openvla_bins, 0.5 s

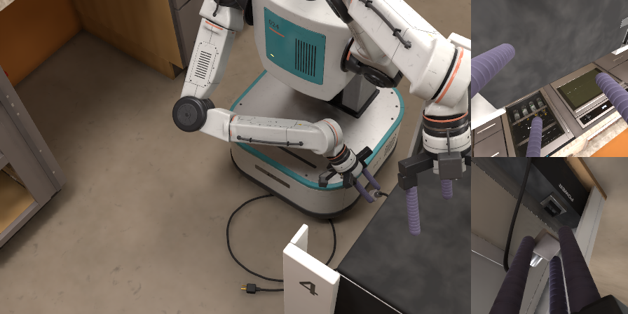R 392 105 1782, 61 66 43, -58 1 82, 38. L 346 93 981, 21 87 45, 73 17 -66, 116. Camera 1879, -8 -55 -83

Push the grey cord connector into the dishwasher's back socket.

163 161 146 128 133 125 0 128 128 128 128 128 128 255
